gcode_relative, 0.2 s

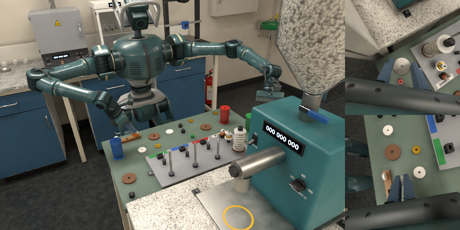R 369 -173 94, -1 50 -87, 100 1 -1, 7. L 648 360 142, 37 -33 -87, -67 -75 0, 39. Base. Camera 1327 -368 709, -80 33 -50, 41 91 -5

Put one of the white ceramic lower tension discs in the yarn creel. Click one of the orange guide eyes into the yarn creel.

T1 G91 G1 X36.3 Y18.0 Z5.8 A0.0 B0.0 C0.0 S0.0
T2 G91 G1 X-15.0 Y-43.9 Z20.6 A0.3 B-0.2 C2.2 S28.6
